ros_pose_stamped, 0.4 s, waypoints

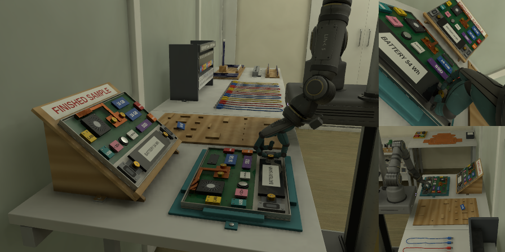R 228 346 785, 0 0 -100, 100 0 0, 9, tips 16 24 90, 15 54 92, 6 38 58. Base. Camera 254 1166 1124, 22 -93 -30, -97 -23 -1
pose: {position: {x: 0.2277, y: 0.3464, z: 0.7848}, orientation: {x: 0.708, y: 0.706, z: -0.001, w: 0.002}}
gripper: {position: 0.0093}
thumb: {thumb_x: 0.0157, thumb_y: 0.0241, thumb_z: 0.0899}
index: {index_x: 0.0146, index_y: 0.0541, index_z: 0.0920}
middle: {middle_x: 0.0056, middle_y: 0.0380, middle_z: 0.0581}
base: {forward: 0.0000, left: 0.0000, turn_left: 0.000}

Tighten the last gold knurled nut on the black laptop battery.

pose: {position: {x: 0.2278, y: 0.3460, z: 0.7848}, orientation: {x: 0.708, y: 0.706, z: -0.001, w: 0.002}}
gripper: {position: 0.0049}
thumb: {thumb_x: 0.0050, thumb_y: 0.0269, thumb_z: 0.0899}
index: {index_x: 0.0251, index_y: 0.0494, index_z: 0.0910}
middle: {middle_x: 0.0056, middle_y: 0.0380, middle_z: 0.0573}
base: {forward: -0.0001, left: 0.0000, turn_left: 0.000}
